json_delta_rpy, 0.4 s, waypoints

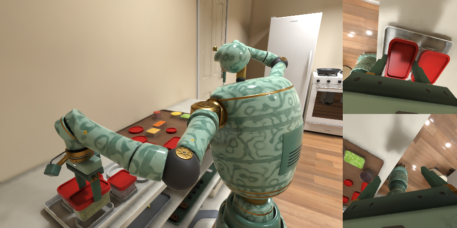R 412 -369 273, 1 0 -100, -42 -91 0, 110. L 165 661 99, 1 0 -100, 95 30 1, 65. Base. Camera -345 727 484, 76 -57 -33, -61 -79 -5

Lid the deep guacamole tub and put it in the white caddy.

{"right": {"position": {"x": 0.2, "y": -0.1, "z": -0.2}}, "left": {"position": {"x": 0.2, "y": -0.8, "z": -28.2}, "rotation": {"roll": 0.0, "pitch": 0.0, "yaw": 0.5}, "grip": 0.50}, "base": {"forward": 0.0, "left": 0.1, "turn_left": 0.0}}
